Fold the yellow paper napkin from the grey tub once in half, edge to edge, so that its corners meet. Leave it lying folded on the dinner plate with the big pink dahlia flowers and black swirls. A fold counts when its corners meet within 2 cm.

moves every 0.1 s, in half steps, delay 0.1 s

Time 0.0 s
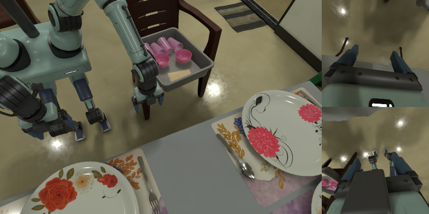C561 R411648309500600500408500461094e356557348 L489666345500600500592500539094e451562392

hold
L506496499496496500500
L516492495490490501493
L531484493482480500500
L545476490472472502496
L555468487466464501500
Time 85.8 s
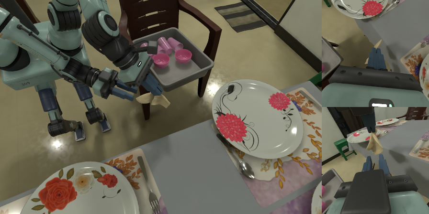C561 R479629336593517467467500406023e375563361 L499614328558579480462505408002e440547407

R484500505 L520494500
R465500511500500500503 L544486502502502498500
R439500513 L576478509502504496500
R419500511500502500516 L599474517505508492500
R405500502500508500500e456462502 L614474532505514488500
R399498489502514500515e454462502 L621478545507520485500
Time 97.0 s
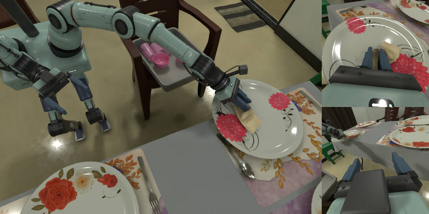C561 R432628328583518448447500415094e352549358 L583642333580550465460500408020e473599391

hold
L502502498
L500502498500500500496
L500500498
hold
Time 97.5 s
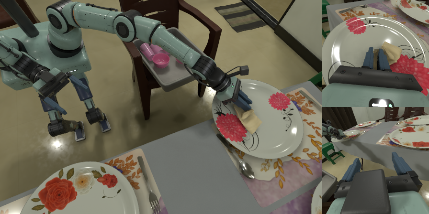C561 R432628328583518448447500415094e352549358 L584642333580550465460500408016e473602391

L500498500500500500495
L500498500
hold
hold
L500498500500500500497
L500498500
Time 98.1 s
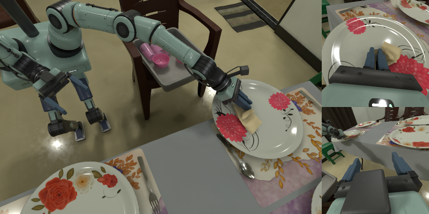C561 R432628328583518448447500415094e352549358 L584642333580550465460500408011e473602391

L500498500500500500495
L500498500
L500498500
hold
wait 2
L494484495502500502500
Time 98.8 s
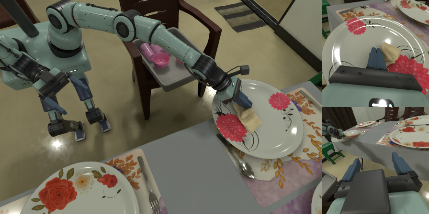C561 R432628328583518448447500415094e352549358 L584642333580550465460500408002e473602391

L491466493502502504500
L481442488503504508500
L475424488505506510500
L467414489507506513500
L462408495507504515500
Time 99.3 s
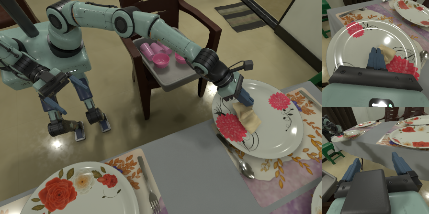C561 R432628328583518448447500415094e352549358 L582634332577553465459500409002e473598391

L456410502507502517500
L451410510506500519500
L448412516508500519500
L446414519508500519500
L446414519508498519500
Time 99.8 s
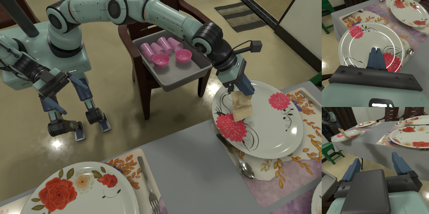C561 R432628328583518448447500415094e352549358 L573617333571563467458500409002e470587393

L448416522509498517500
L452424518507498515500
L461438515507498513500
L473460510
L486478505
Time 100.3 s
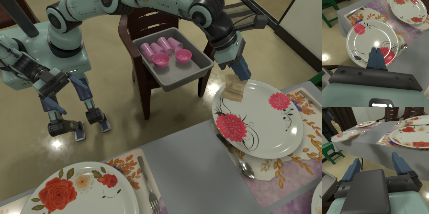C561 R432628328583518448447500415094e352549358 L564603336564571471459500409002e466579393

hold
hold
hold
L500500500
hold
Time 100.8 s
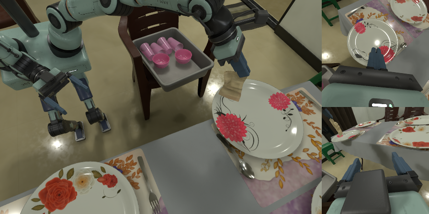C561 R432628328583518448447500415094e352549358 L563601336563572472459500409002e466579392

hold
hold
hold
hold
hold
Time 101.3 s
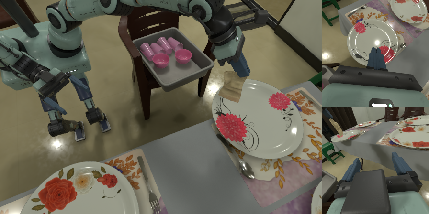C561 R432628328583518448447500415094e352549358 L563601336563572472459500409002e466579392

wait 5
L505508470495508494500
L511518441491518485500
L515528415488524479500
L520536405486524475500
L522542406484520475500
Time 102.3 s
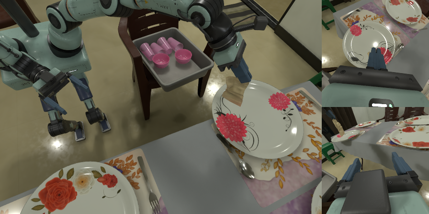C561 R432628328583518448447500415094e352549358 L564603330565568466453500412002e466581392

L523548416484514477500
L527552442483504483500
L530554473485496491500
L534548503484488499500
L536544525484484505500
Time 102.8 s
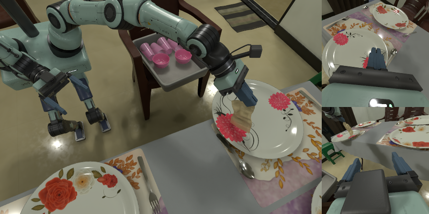C561 R432628328583518448447500415094e352549358 L569611316570555454447498416002e468589387

L535540537481480508500
L532538543483480511500
L530538545485480513500
L530538547487482513500
L528540545487482511500
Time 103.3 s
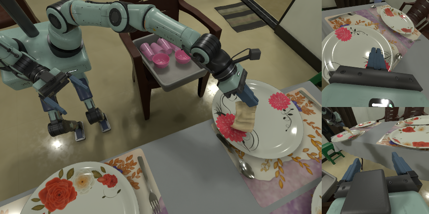C561 R432628328583518448447500415094e352549358 L575619322573553457457487411002e470593389

L528542547487482511500
L524544544489482511500
L524544544489482511500
L522546544489484511500
L520544546489484509500
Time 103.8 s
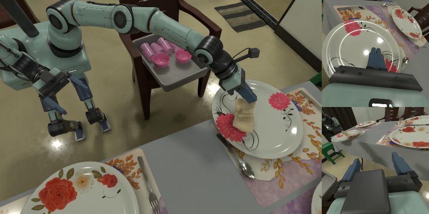C561 R432628328583518448447500415094e352549358 L580627331573555461469477408002e473597392

L518546546491484509500
L518546546491484509500
L516546546491484511500
L516546548493486511500
L514542543495486512500
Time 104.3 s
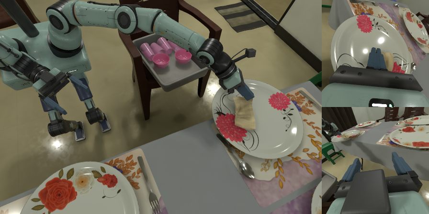C561 R432628328583518448447500415094e352549358 L584635339574558465480469407002e475599396

L515534539499490510500
L511526533499492508500
L510518525
L505512514500498502500
L503506508
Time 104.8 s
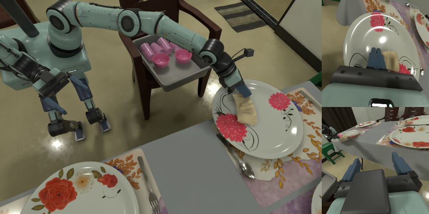C561 R432628328583518448447500415094e352549358 L586642346572561469488466407002e476603397

hold
hold
L500500500
hold
L500500500500500500510
hold
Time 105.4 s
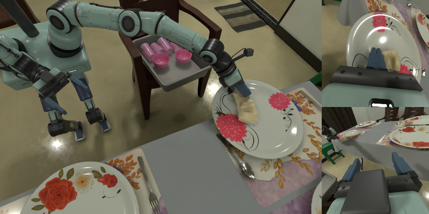C561 R432628328583518448447500415094e352549358 L587642347572562469488466407002e476603398

L502500502500500500510
hold
L502498504500500500503
L498496504
L494490505500500500503
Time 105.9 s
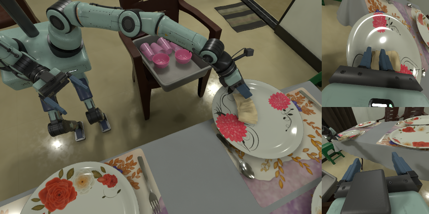C561 R432628328583518448447500415094e352549358 L587642347572562469488466407025e477604398

L485484507
L477476510e493430532
L471472512e489422535
L465466511
L457462510505504494500
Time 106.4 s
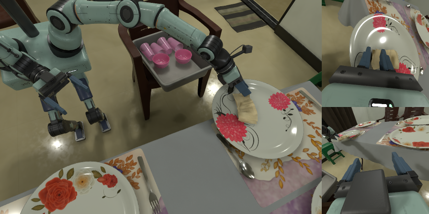C561 R432628328583518448447500415094e352549358 L584639349572562469488466407028e476595402

L451458508507508489504
L447460507514514481500
L447462505518518475505
L456470502520518476500
L464478501518516477500
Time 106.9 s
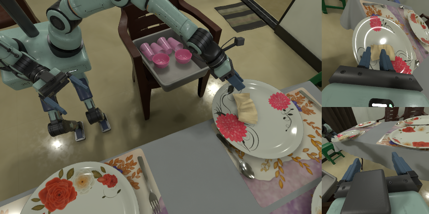C561 R432628328583518448447500415094e352549358 L576632350575557468481473406028e469577405

L470488499514514483500
L474490500511514485500
L476486502511512485500
L476480504514512483500
L478476504512510483500
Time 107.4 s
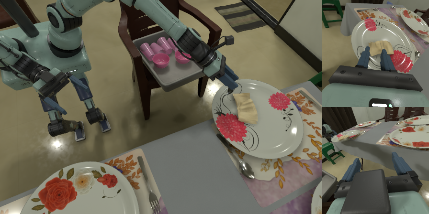C561 R432628328583518448447500415094e352549358 L569629350579551465468485406033e460568397

hold
L494486503505504492500
hold
hold
hold
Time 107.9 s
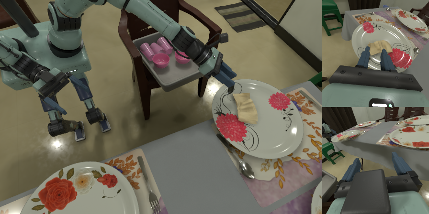C561 R432628328583518448447500415094e352549358 L567626350581547464463492407033e454566389

R489500489500504498500 L486508497500502496500
R480500474500510498500 L470514493499504490500
R464498455500518500500 L447522489499508484500
R451498440500524500500 L433520486498510476500
R444496431500528500500 L423522485498512472500
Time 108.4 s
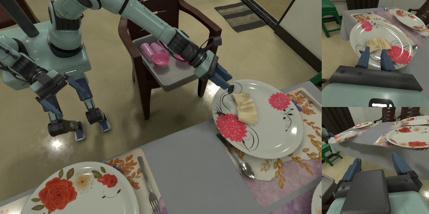C561 R429628324581518443442500418094e351549357 L562629349581544462460494408033e451567384

R442496429500528500500 L425526485499512470500e432540406
R447496435500526500500 L443534489498510474500e440566400
R453498444500524500500 L464542493e447602391
R460496452500520498500 L482546496e446644383
R465498459500516498500 L497546492e449672391
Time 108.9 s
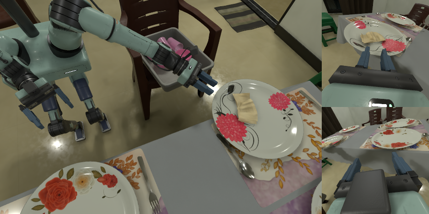C561 R419627312570518431430500429094e348548356 L551635347585530456454500411033e439575366

R473498466500514500500 L509540491500500498500e460698410
R478498474500510500500 L513532485e464702435
L509524487e475656462
R493500491500504500500 Le487596483
Re502502504
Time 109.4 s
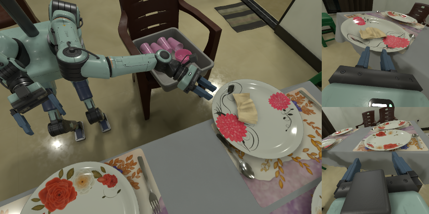C561 R414627307565517426425500434094e346548355 L552642345585530456454500411033e432607350

L500502498
hold
hold
hold
L504500498500502500500
L508500495
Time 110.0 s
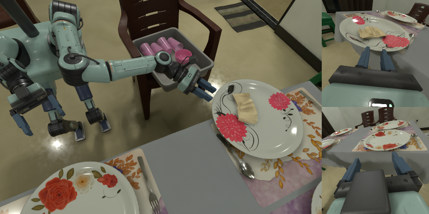C561 R414627306564517425424500435094e346548355 L552642345585529456454500411033e431613349

L515500491
L519502490
L527500486
L536500481e523510510
L544500476
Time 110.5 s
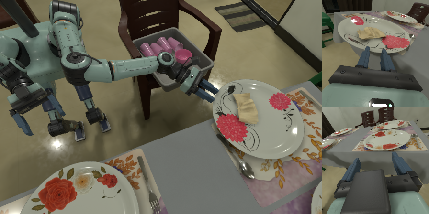C561 R414627306564517425424500435094e346548355 L554642343585529455453500412033e434613350

R500500500 L548500474
L553502472
L555502471
L557500469
L557500469
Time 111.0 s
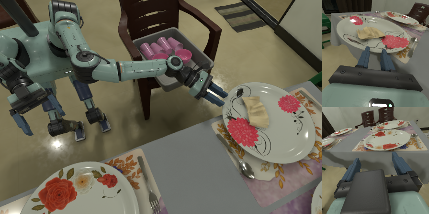C561 R414627306564517425424500435094e347548355 L563643339585529455453500412033e441614354

L555500471
L553500472
L548500476
L542500478e541510532
L536500481e536510529
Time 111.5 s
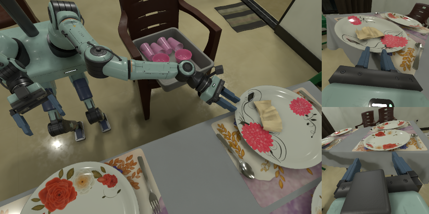C561 R414627306564517425424500435094e347548355 L573643333584529455453500412033e450614360

L527500484e528508523
L519498490e519504518
hold
hold
hold
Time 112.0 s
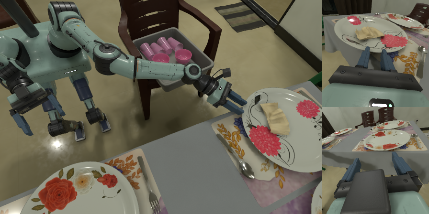C561 R414627306564517425424500435094e346548355 L579642331585529455453500412033e455615364

hold
hold
hold
L500502500
L502504500
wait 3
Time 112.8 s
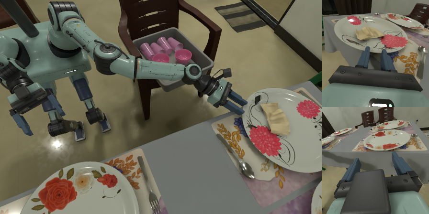C561 R414627306564517425424500435094e346548355 L579642331585529455453500412033e455616364

hold
hold
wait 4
L479492510
L454482524500500500519
L422462539e421466441
